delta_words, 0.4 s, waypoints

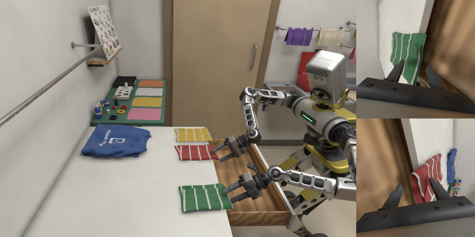R 228 746 972, -82 57 -3, -57 -82 -2, 70. L 232 739 688, -82 57 -3, 57 82 1, 56. Base. Camera 1526, 1 48 88, 100 -2 0

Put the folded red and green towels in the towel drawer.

R left 12 down 10 near 1 tipaway 0 L left 12 down 9 tipaway 0 B500500500
